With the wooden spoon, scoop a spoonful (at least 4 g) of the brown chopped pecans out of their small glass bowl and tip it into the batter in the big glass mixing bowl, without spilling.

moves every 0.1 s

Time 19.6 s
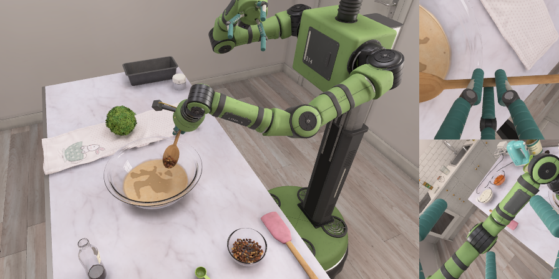C540 R529584458491532406401511513102e514623546 L477658452466579550478441578017e564632426

L494496497522494513500
L493495497522494513500
L493495498522494512500
L494495498521494511500
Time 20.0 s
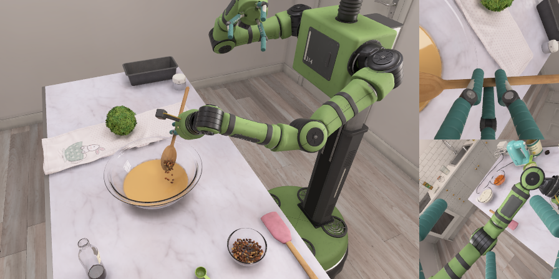C540 R530584458491532406401511513102e514623546 L475657452452560565483422560017e569641423

L495496497519494510500
L495496497516495509500
L497498497511497507500
L498499499
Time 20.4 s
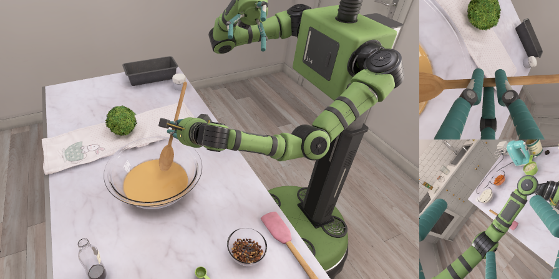C540 R530584458491532406401511513102e514623546 L473655451444542571488411543017e572647424

hold
hold
hold
hold
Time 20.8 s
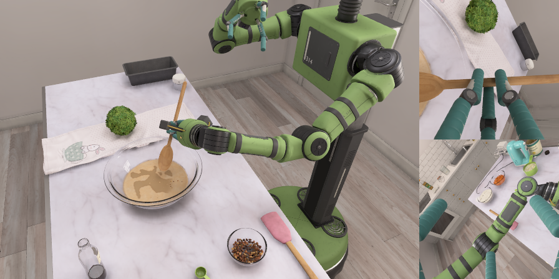C540 R530584458491532406401511513102e514623546 L473655451443539572490409541017e572648424

hold
L500486500499500499500
L501472499498499499500
L504459492495495497500
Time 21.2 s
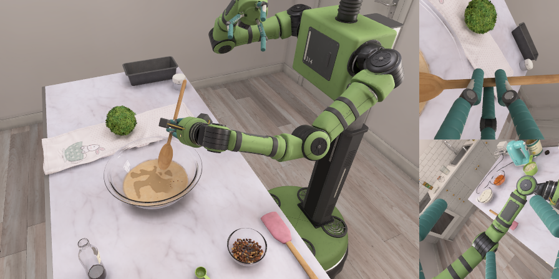C540 R529584458491532406401511513102e514623546 L473652451443540572489410542017e572647424

L508455484492490496500
L511461478491484494500
L513470474490481493500e514490475
L513480473491479493500
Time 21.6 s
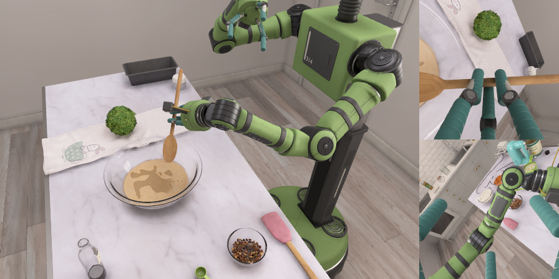C540 R530584458491532406401511513102e514623546 L476640445436550559478415548017e574643418

L513485472492479492500
L513490472493478492500
L513492472494478491500
L512495472494478490500
